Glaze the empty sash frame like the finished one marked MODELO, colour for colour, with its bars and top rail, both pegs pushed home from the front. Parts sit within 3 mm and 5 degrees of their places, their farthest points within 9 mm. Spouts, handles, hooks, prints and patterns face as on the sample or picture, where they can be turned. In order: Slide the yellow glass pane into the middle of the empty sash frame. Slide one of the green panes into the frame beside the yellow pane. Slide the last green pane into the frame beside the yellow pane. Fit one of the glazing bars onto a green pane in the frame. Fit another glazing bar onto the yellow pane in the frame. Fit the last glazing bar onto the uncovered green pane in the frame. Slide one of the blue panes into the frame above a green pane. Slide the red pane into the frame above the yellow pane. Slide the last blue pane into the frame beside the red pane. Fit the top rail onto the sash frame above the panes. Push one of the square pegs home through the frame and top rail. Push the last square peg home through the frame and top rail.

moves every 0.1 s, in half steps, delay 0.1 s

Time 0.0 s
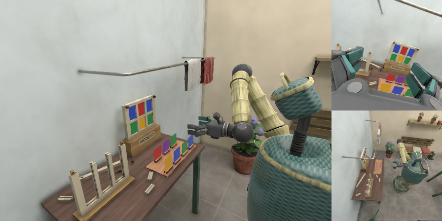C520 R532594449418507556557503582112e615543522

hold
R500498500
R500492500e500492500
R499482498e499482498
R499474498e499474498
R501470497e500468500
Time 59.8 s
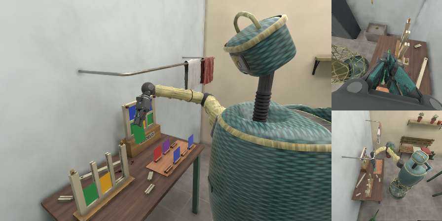C520 R453603481474572436419520555003e574597566

R406500455512500511500
R405508464515500511500
R410512475515500511500
R420514480515500511500e423490487
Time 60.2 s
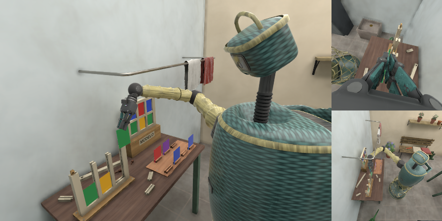C520 R432603471470576442418509556003e552592565

R443510484514498510500
R466506489509500506500
R485500496505500504500
hold
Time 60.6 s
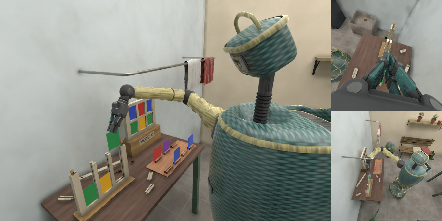C520 R421605468466579448417501556003e539590562

R500500500
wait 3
R500498500
R501498502
hold
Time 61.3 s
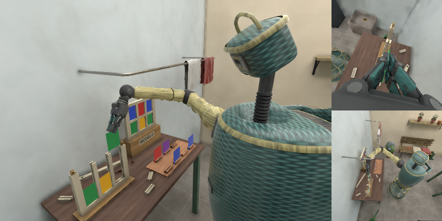C520 R421605468466579449417500556003e538590562

hold
hold
R499504496498502501500
R499510491
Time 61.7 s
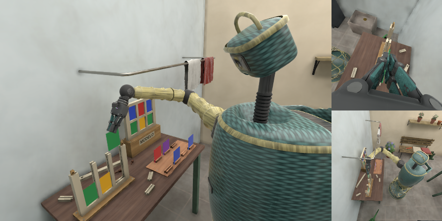C520 R421605468466579449417500556003e539590562

R500514493497500499500
R501516497
R502516499500500500500
R502514499
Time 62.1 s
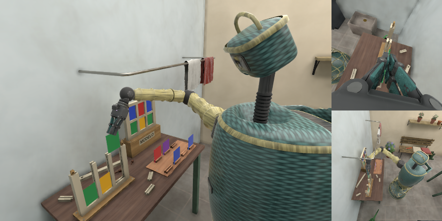C520 R421609468465578448417501556003e539590563

R501508497
hold
hold
hold
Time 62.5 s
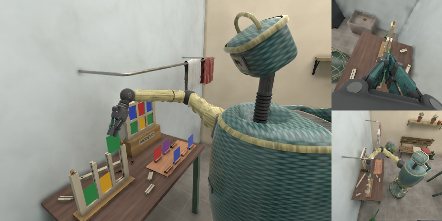C520 R421611468465578448417501556003e539591563

R502512499
R502528499
R499552498
R499570498503500498500
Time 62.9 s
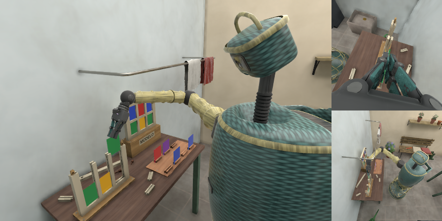C520 R421615468465578448417500556003e540591563

R499570496513500491500
R498560494523500484500
R497554492531500478500
R494556492536500475500
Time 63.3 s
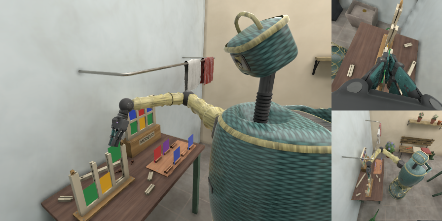C520 R421630467473587459417500556003e533591561

R493548490535502476500
R495550486534502482500e421492470
R495556486536500489500e430500473
R496564488537500497500
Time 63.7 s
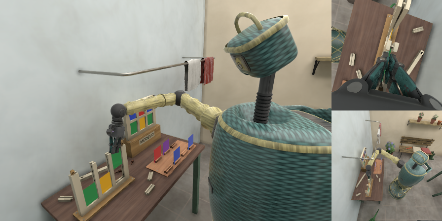C520 R420639466483596480418498557003e522590557

R496560488534502511500
R499556488529500521500
R499554488523498523500
R500556490516498520500
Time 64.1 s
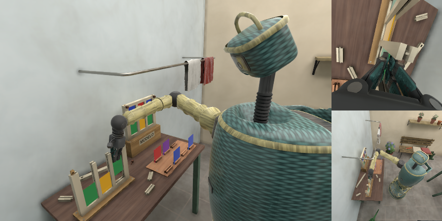C520 R420652465475597503420478556004e514590554

R499554491508498512500
R497550492
R497538492
R497526492
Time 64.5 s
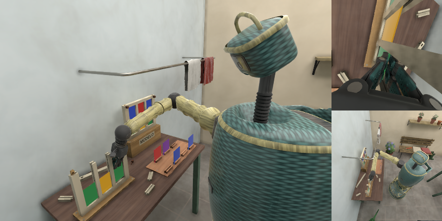C520 R420663465469595508422470555005e513593553

hold
R497504492
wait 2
R497504492499496503516
hold
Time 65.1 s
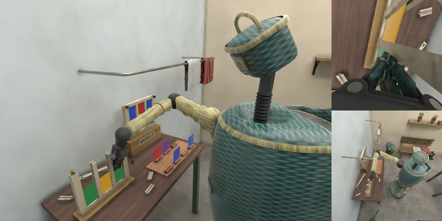C520 R420664465469595509422470555004e512594553

hold
hold
R503492501
R506482498500500500500
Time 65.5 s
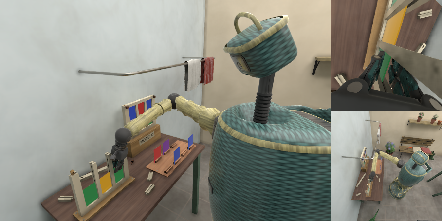C520 R420665464468595508421469554022e512594553

R518468490
R534454479e511494505
R553450468e509492503
R570456457502498499500e507490503
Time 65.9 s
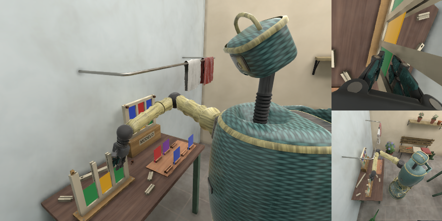C520 R426658461468594508422469554022e515592554

R579482463505490494533e505492504
R585518485511480488500e517506507
R577546513511474485500
R565566538509474482500
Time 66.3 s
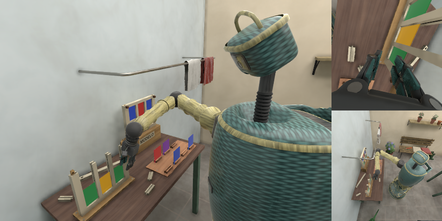C520 R441655456471595510416470546048e517591555

R554568553508474480500
R549570561507476478500
R547566565505478479500
R548562566502480479500
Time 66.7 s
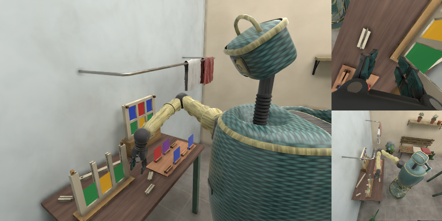C520 R455672469484598512405482525055e532597561

R547558565502482479500
R545552559501484480500
R536540545499486484500
R523524530500492490500
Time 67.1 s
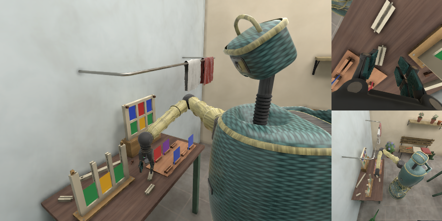C520 R464684482497599511401496511055e545600564

R513512515501496494500
hold
R500500500
hold
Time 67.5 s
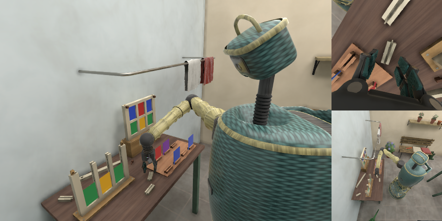C520 R467687486501599511400500508055e547600564

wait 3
R499498498
hold
hold
R501500497
hold
hold
R500508500
R500520500
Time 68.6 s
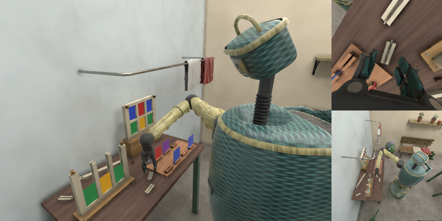C520 R466687485501599511400500508055e546600564

R501532497500502500500
R501538497
R502532499
R500522500
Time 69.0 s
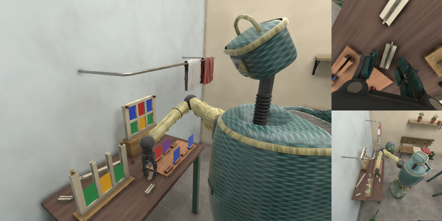C520 R466694485501599511400500509055e543601564

R502512499
R501504497
hold
R499498498500500500460
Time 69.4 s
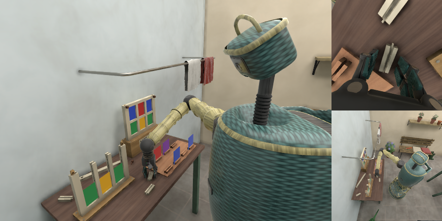C520 R466697485501599511400500509055e543601563

R500498500500500500460
R502498499500500500460
R502500499500500500471
hold
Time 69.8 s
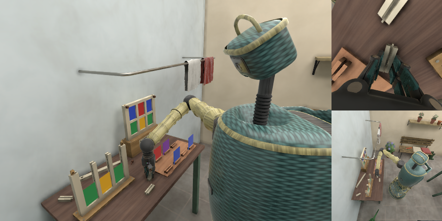C520 R466697485501599511400500509026e543601564

hold
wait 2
R499488498
R498472497
R490448490500504500500
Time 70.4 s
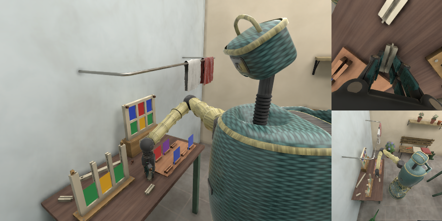C520 R466694485501599511400500509025e544601564

R482428481499506498500
R472416473499508498500
R466410468499510498500
R462410463497510499500
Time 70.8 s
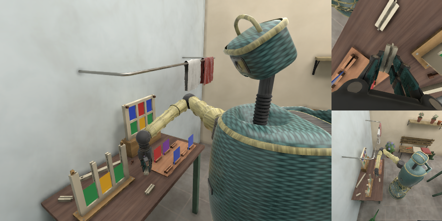C520 R462679481502600510401500514025e541598563

R459414458498510501500
R454418454498510501500e439480482
R449424450498510501500
R446428447497512502500
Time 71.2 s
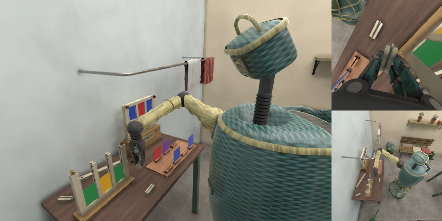C520 R451658470502600508403500522025e526592559

R445428445497512502500
R445428445497512502500
R444430444499510503500
R443434445499510503500
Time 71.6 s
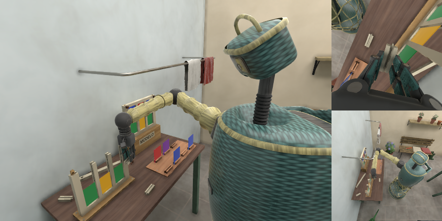C520 R441644460501600506405500530025e514586554

R438436445498512504500
R434440446497512502500e433474456
R429444447497512502500
R425452447498514504500
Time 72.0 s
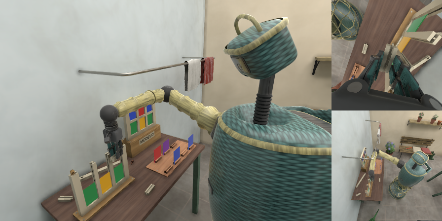C520 R427630448501600504408499538025e499578544

R420460448498514504500
R416476449498514501500
R414496450498514501500
R418512455497514502500e443502445
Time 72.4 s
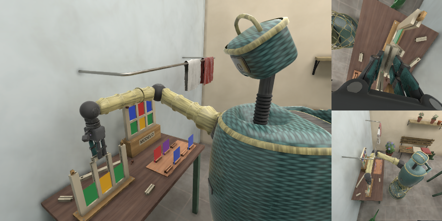C520 R409623436501600502412499548025e484572532

R429520461497514502500e450512452
R450518474498510501500
R471514486498504501500
R488508494
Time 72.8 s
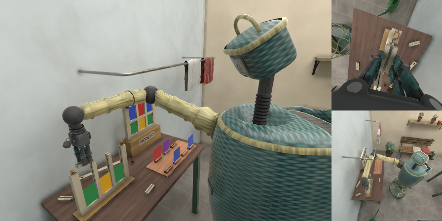C520 R395626429501600501417500555025e473572521

hold
hold
hold
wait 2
R501500502
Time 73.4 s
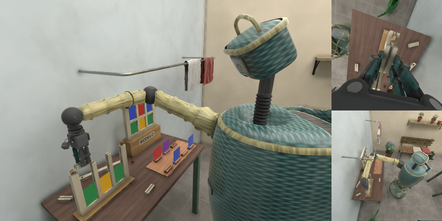C520 R394627428500600500417500556025e472573520

hold
hold
hold
R502504496500502500500
R503510498
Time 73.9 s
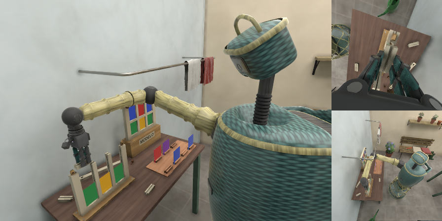C520 R394627428500600500417500556025e473573520

R502514499502502499500
R502514499
R503510501
R502504503502500499500
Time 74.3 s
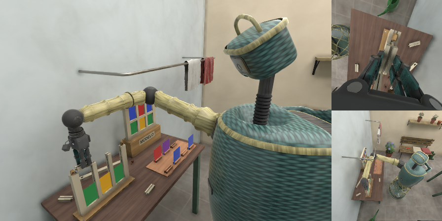C520 R395630428501600501418500557025e472574520

R501504502505500497500
R502506499507500495500
R502506499507500495500
R500504500505500497500
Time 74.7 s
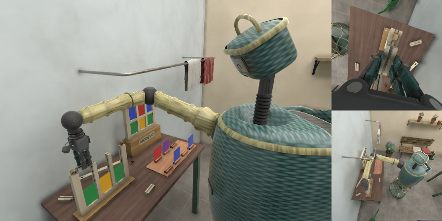C520 R395631428503600503418500557025e471574519

R500508500505500497500
R500510500505500497500
R499512498505500497500
R501510497
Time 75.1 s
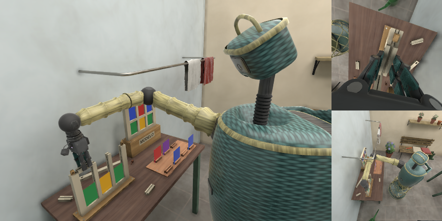C520 R395633428505600507418500557025e469573516

R501504497503500501500
hold
hold
R500500500
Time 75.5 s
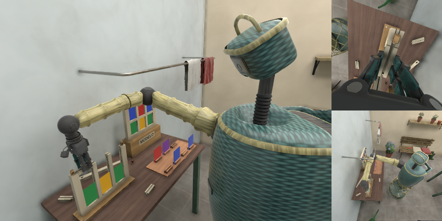C520 R395634428506599509418500557025e469573515

hold
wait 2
R500512500
R500528500
R502548499502500503500
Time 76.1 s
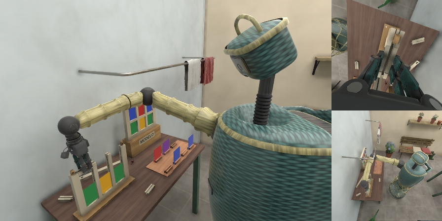C520 R394636428506599509418500557025e468574515

R502564499506500508500
R503572498510500515500e496526501
R502570496514500520500
R503564498510500515500
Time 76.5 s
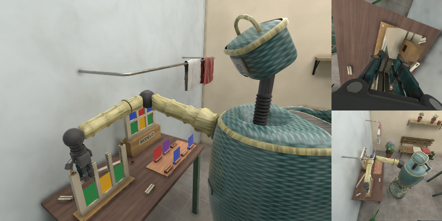C520 R395650428498599515418489556025e468578515

R502550499506500508500
R500536500
R500524500
hold
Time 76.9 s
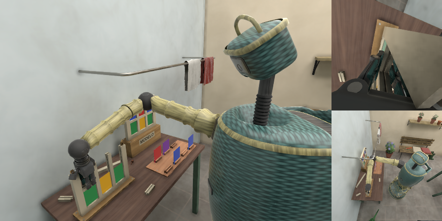C520 R395661428492598519419483556025e466582514

R500502500
hold
hold
R500502500500500500516
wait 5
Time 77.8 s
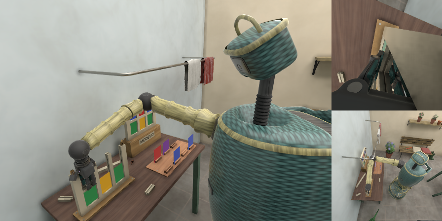C520 R395661428492598519419483556026e466582514

hold
hold
R501490497
R499478498
